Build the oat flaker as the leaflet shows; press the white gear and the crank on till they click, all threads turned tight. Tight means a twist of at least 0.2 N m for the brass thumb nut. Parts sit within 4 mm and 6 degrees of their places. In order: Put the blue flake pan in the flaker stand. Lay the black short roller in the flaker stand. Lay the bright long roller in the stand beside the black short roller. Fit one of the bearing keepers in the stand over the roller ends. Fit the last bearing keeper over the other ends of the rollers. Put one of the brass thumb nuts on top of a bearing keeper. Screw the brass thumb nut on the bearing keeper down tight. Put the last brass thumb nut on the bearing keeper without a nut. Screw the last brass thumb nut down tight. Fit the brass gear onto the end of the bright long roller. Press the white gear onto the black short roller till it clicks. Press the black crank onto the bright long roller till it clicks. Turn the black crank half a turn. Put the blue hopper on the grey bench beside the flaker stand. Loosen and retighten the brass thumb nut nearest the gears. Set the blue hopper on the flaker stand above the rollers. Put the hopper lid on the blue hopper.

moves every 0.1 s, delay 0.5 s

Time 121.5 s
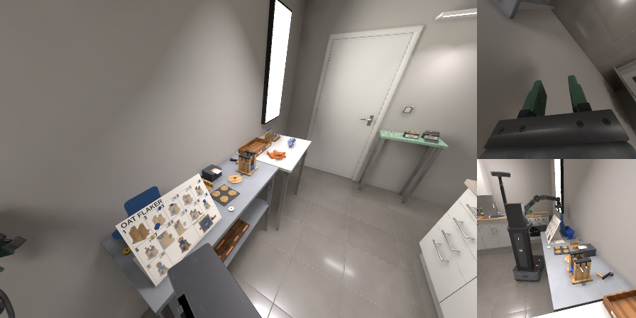C529 R318631324493598520543521412040e395574273 E370529

R516533539515481486500
R516534539514481485500
R515533539514481485500
R515533539515481486500
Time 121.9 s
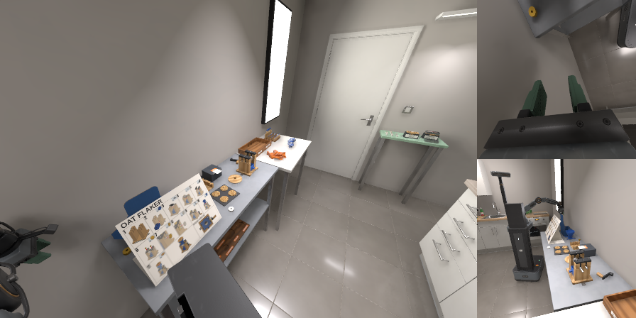C529 R326646341505591540570525434040e393581278 E370529

R514532538515481486500
R513532537514482486500
R511529533513483488500
R508521524510487492500
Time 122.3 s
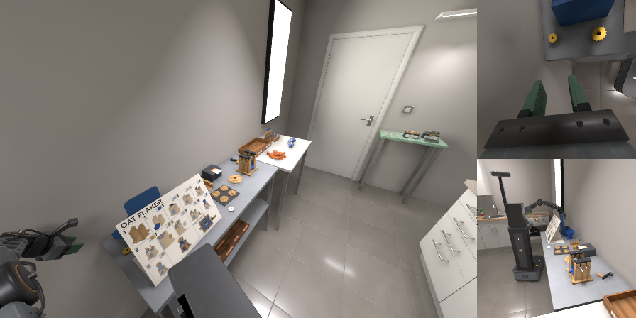C529 R332660358510579560590518461040e391589283 E370529

R505511513506493496500
R502504505503497498500
R501501502
hold
